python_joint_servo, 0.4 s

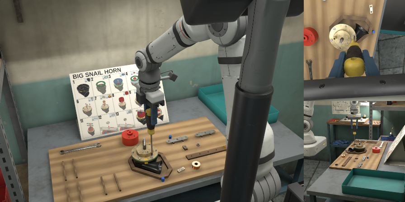R joints -16 11 116 -2 53 -83, 473 112 1105, 0 -2 -100, -98 -18 1, 31. Torso joints 565. Base. Camera -400 420 1704, 82 -29 -50, -34 -94 -1
arm.servo_j([-0.274, 0.188, 2.031, -0.027, 0.930, -1.456])
arm.gripper.move(0.031)
torso.move(0.565)
base.move(0.000, 0.000, 0.000)

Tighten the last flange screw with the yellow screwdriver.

arm.servo_j([-0.268, 0.197, 2.048, -0.018, 0.896, -1.928])
arm.gripper.move(0.022)
